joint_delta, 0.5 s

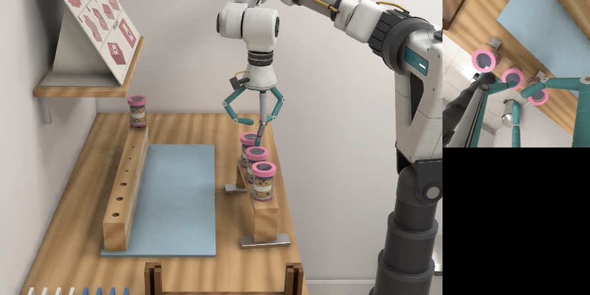R joints 113 50 -108 121 -79 82 -26, 381 -141 211, 0 0 -100, 7 -100 0, 11, tips 0 -4 202, 14 8 146, -14 8 146. Torso joints 413. Base. Camera 684 1235 868, -14 -89 -43, -99 15 1

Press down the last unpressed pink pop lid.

R517615488512486537405498t500503499i500500501m500500500 B500500500
